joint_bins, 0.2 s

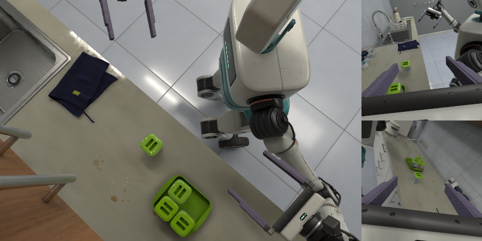R joints 61 34 -22 92 -60 88 -64, 453 -74 252, -12 95 -29, 89 23 39, 128. L joints 122 132 -55 112 -23 104 -27, 147 385 305, 60 -71 -37, -76 -65 1, 128. Torso joints 253. Camera 333 367 970, -2 -20 -98, -100 7 0

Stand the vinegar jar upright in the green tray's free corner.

128 128 128 128 128 128 128 255 128 128 128 128 128 128 128 191 128
